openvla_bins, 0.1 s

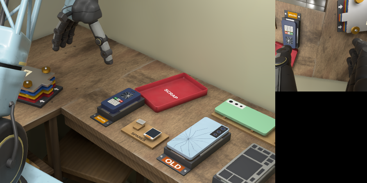R -163 -129 1402, -2 85 53, -82 -32 47, 152, tips 0 -92 176, 30 90 178, 0 90 178, -30 90 178. Camera 806, 2 -85 -53

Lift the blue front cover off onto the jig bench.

130 130 127 128 128 128 255 128 130 128 128 126 128 128 126 128 128 126 128
